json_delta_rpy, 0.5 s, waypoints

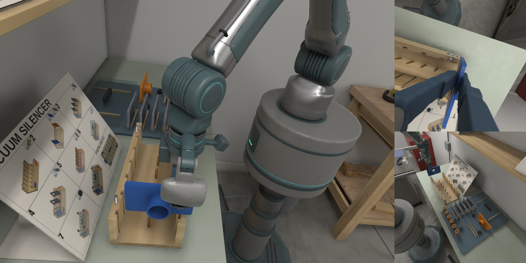R 379 458 195, 0 0 -100, -14 99 0, 8. Base. Camera 353 820 621, 2 -81 -58, -98 -12 14

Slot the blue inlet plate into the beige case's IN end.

{"arm": {"position": {"x": -0.4, "y": 0.7, "z": -8.2}, "rotation": {"roll": 0.1, "pitch": -0.3, "yaw": -0.1}, "grip": 0.00}, "base": {"forward": -0.3, "left": -0.2, "turn_left": 0.0}}
